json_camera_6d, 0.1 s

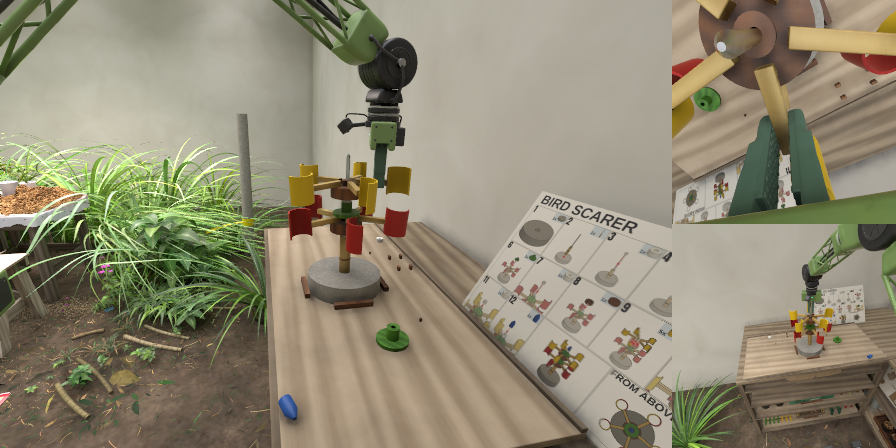R 91 -76 732, -3 95 32, 8 -32 95, 11. Base. Camera 413, 3 -95 -32
{"arm": {"position": [0.091, -0.076, 0.732], "rotation": [-0.997, -0.054, 0.062, 0.076, -0.316, 0.946], "gripper": 0.011}, "base": [0.000, 0.000, 0.000]}

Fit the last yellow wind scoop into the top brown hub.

{"arm": {"position": [0.090, -0.071, 0.730], "rotation": [-0.992, -0.068, 0.102, 0.118, -0.314, 0.942], "gripper": 0.000}, "base": [0.000, 0.000, 0.000]}
